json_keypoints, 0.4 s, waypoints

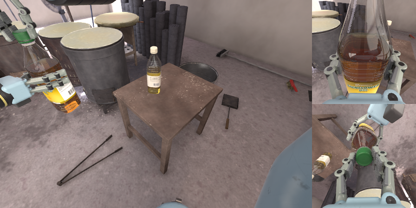R 642 -72 438, 0 0 -100, 61 79 0, 35. L 648 -90 313, 36 -92 -14, -93 -36 0, 82. Camera 133 -57 564, 50 -49 -71, -70 -71 0
{"right": {"points": [642.1, -72.5, 557.6, 625.2, -94.2, 437.6, 658.6, -50.7, 437.6]}, "left": {"points": [605.7, 20.6, 330.3, 600.7, -108.7, 313.6, 696.1, -71.9, 313.2]}}

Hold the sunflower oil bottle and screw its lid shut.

{"right": {"points": [641.4, -72.6, 560.8, 625.3, -89.0, 440.8, 657.1, -56.1, 440.8]}, "left": {"points": [604.6, 20.5, 330.6, 605.0, -106.8, 313.8, 690.0, -73.8, 313.5]}}
